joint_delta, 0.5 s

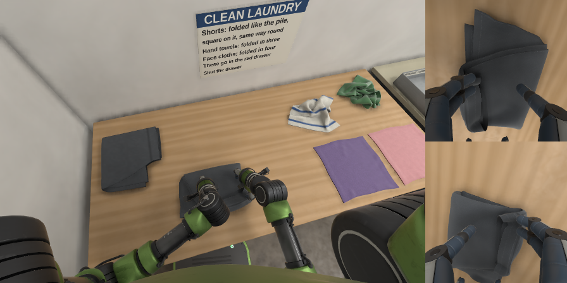R joints -9 -32 125 18 -47 152, 346 -156 886, 15 2 -99, -86 -48 -14, 69, tips 0 -44 146, 12 43 147, -12 43 147. L joints -60 -16 114 -46 -82 -108, 321 0 887, 14 3 -99, 97 20 14, 69, tips 0 44 145, 12 -43 146, -12 -42 147. Torso joints 716. Base. Head -5 60. Camera 97 -6 1705, 50 -4 -87, -9 -100 0

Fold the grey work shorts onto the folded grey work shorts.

R455703366411336631501t500500500i500501500m500500500 L756561453689582260501t500500500i500500500 B500500500 E501500
